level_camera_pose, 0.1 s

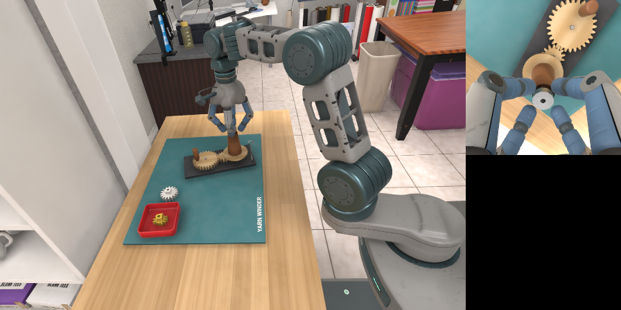R -51 464 723, 0 100 0, 7 0 100, 35, tips 0 -27 157, 27 0 157, 0 27 157, -27 0 157. Base. Camera 607, -7 62 78, 99 10 0
R487616431500600500507500600035t500500500i500500500m500500500r500500500 B500500500

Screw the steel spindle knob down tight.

R487616431500600500459500591035i499500500m500499500
